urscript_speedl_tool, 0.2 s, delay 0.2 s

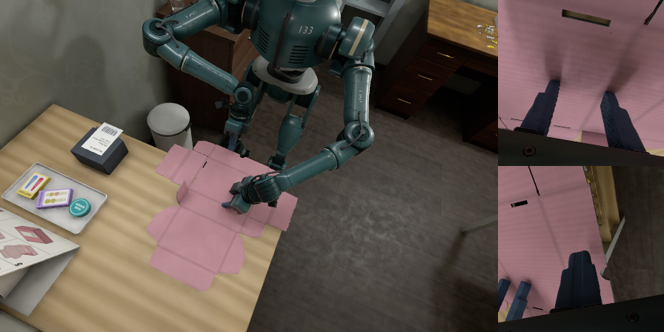R 29 787 531, -13 91 -39, 38 40 83, 0. L 29 814 339, -47 86 20, -42 -1 -91, 45. Base. Camera 1632, 10 86 50, 99 -12 0

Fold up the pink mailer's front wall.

speedl(in_tool([-0.007, 0.020, -0.006, 0.07, 0.01, -0.01]), a=5) # right
rq_move(255) # right
speedl(in_tool([0.000, 0.000, 0.000, 0.00, 0.00, 0.00]), a=5) # left
rq_move(152) # left
set_base([0.000, 0.000, 0.00])
